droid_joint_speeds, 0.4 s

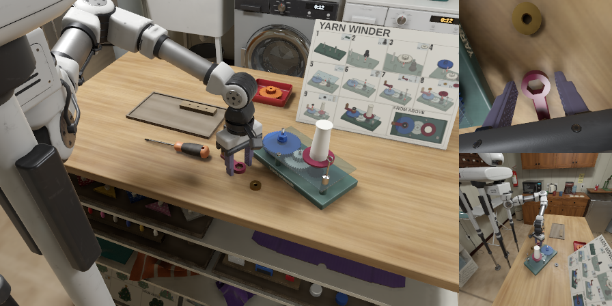R joints -27 99 109 120 91 69 29, 600 -203 834, 0 0 -100, -87 50 0, 51. Torso joints 662. Base. Camera -60 -451 1470, 71 29 -64, 37 -93 -1

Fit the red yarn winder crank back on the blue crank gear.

[0.00, 0.00, 0.00, 0.00, 0.00, 0.00, 0.00, 0.78, 0.000, 0.000, 0.000, 0.000]
